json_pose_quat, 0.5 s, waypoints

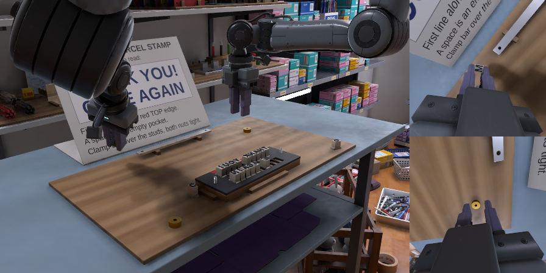R 430 -207 877, 0 0 -100, 100 -3 0, 28. L 489 158 871, 45 -26 -85, -84 -44 -31, 15. Base. Camera -245 574 1177, 68 -65 -34, -70 -72 -3
{"right": {"position": [0.430, -0.207, 0.877], "rotation": [0.000, 0.717, 0.697, 0.001], "gripper": 0.028}, "left": {"position": [0.489, 0.158, 0.871], "rotation": [0.016, -0.805, 0.528, -0.270], "gripper": 0.015}, "base": [0.000, 0.000, 0.000]}

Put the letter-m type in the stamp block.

{"left": {"position": [0.488, 0.160, 0.847], "rotation": [-0.103, -0.886, 0.383, -0.240], "gripper": 0.000}}
